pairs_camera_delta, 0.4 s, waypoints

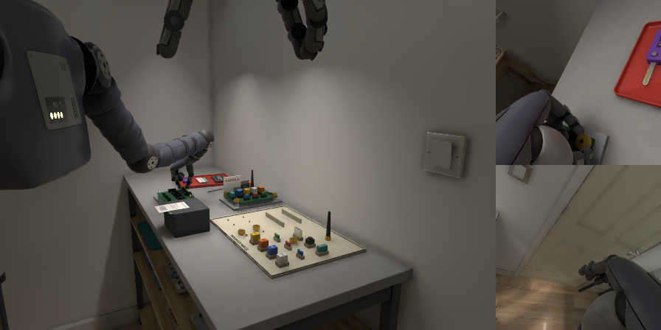R -9 -104 288, 0 98 22, 100 -2 6, 96, tips 15 -12 123, 21 106 124, 4 106 125, -13 107 122, -28 104 102. L -260 82 1356, 0 98 22, 97 5 -25, 9, tips 15 -29 124, 15 -62 125, 6 -43 74, -10 -40 66, -21 -39 59. Base. Camera 414, 0 -98 -21

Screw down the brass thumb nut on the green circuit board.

R: position x=+0 y=+0 z=+0 | L: position x=+0 y=+1 z=+1 rotation rx=+0.0 ry=+19.8 rz=+4.4 grip=-9 thumb thumb_x=+1 thumb_y=-13 thumb_z=-3 index index_x=+1 index_y=+9 index_z=-3 middle middle_x=+0 middle_y=+0 middle_z=-5 ring ring_x=+0 ring_y=+0 ring_z=-5 little little_x=+1 little_y=-2 little_z=-4 | base forward=+0 left=+0 turn_left=+0.0
